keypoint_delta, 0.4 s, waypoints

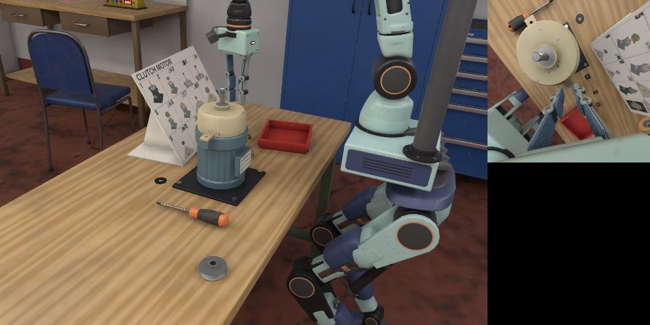R -4 376 1114, 0 100 0, -77 0 63, 23. Base. Camera 606, 2 46 89, 100 -4 0

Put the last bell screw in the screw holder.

R499535501500499499500499499 B500500500
